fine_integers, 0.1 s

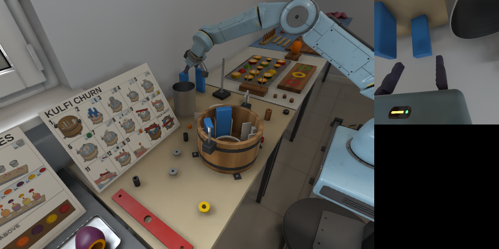R 824 50 173, 57 -1 -82, 2 100 1, 71. Base. Camera 240 742 564, 52 -59 -62, -78 -62 -6
82366,4986,17349,337,25377,3,7136,0,0,0

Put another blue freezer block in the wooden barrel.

84248,3140,17051,-242,24559,238,7135,2,-4,0
